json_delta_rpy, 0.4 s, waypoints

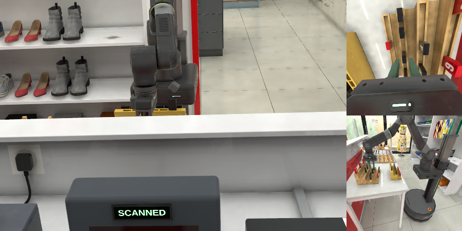R 677 23 115, -1 0 -100, 100 -2 -1, 26. Base. Camera 2020 252 751, -91 -10 -40, -9 99 -5

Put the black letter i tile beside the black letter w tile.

{"arm": {"position": {"x": -0.3, "y": 0.6, "z": -33.0}, "rotation": {"roll": 0.0, "pitch": -0.3, "yaw": 0.0}}}
